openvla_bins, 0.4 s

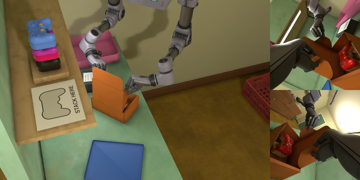R -190 -57 1714, -2 100 6, 67 6 -74, 0, tips 15 38 123, 21 51 125, 5 45 63, -12 43 56, -28 40 51. L -41 9 1654, -64 73 24, 77 62 14, 0, tips 14 -38 123, 21 -50 124, 5 -44 63, -12 -43 56, -28 -40 51. Base. Camera 1382, 1 -69 -72

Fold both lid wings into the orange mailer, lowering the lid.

137 129 144 108 120 152 0 128 128 128 128 128 128 128 128 128 128 128 128 128 128 128 132 128 145 102 112 130 0 128 128 128 128 128 128 128 128 128 128 128 128 128 128 128 128 128 128
